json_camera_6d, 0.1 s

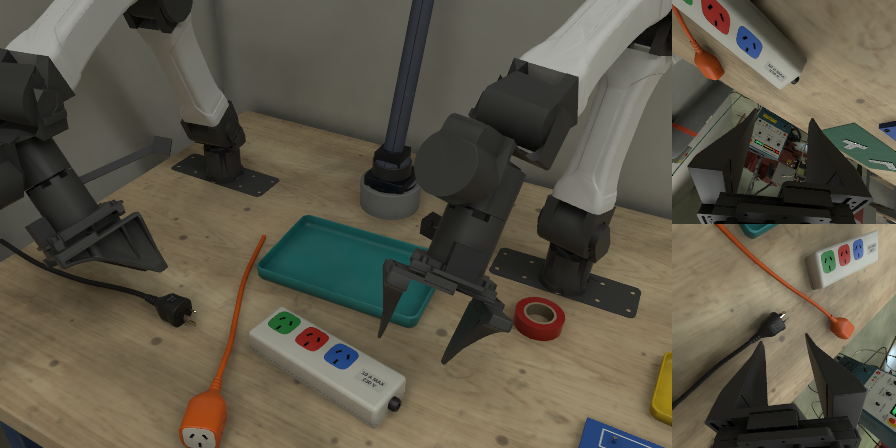R -228 47 760, 46 84 28, 57 -4 -82, 54. L 82 120 636, -37 92 8, 93 38 -3, 68. Camera 566, 0 -82 -57
{"right": {"position": [-0.228, 0.047, 0.760], "rotation": [0.676, -0.542, 0.498, 0.572, -0.039, -0.819], "gripper": 0.054}, "left": {"position": [0.082, 0.120, 0.636], "rotation": [0.058, -0.060, 0.997, 0.926, 0.376, -0.031], "gripper": 0.068}}

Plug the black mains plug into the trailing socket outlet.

{"right": {"position": [-0.229, 0.051, 0.766], "rotation": [0.809, -0.545, 0.222, 0.343, 0.129, -0.931], "gripper": 0.053}, "left": {"position": [0.028, 0.124, 0.633], "rotation": [0.046, -0.090, 0.995, 0.952, 0.306, -0.017], "gripper": 0.068}}
